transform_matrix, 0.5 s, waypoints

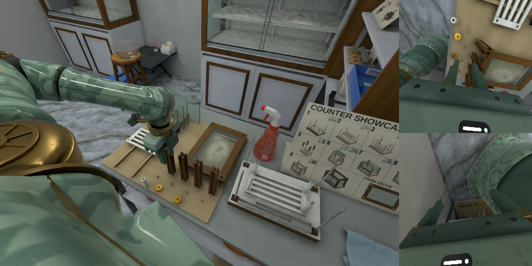R -9 -254 641, 1 0 -100, -32 95 -1, 110. L 275 384 1051, 0 0 -100, 97 26 0, 30. Base. Camera 87 57 1517, 51 49 -71, 69 -72 0
right matrix: -0.947 -0.322 0.011 -0.009 -0.322 0.947 -0.003 -0.254 -0.010 -0.006 -1.000 0.641; gripper: 0.110
left matrix: -0.262 0.965 -0.004 0.275 0.965 0.262 -0.005 0.384 -0.004 -0.005 -1.000 1.051; gripper: 0.030
base: 0.000 0.000 0.000

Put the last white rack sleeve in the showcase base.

left matrix: -0.262 0.965 -0.009 0.201 0.965 0.262 -0.002 0.446 0.000 -0.009 -1.000 1.000
